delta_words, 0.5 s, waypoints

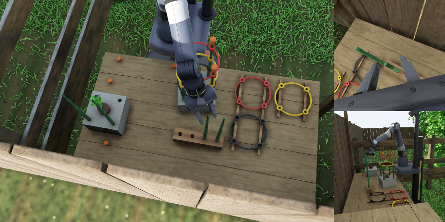R 69 1069 347, 30 80 -52, -86 0 -51, 46. Base. Camera 2087, -8 94 33, 100 8 0

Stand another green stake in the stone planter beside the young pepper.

R right 2 down 3 near 2 tipaway 0 close 40 B500500500
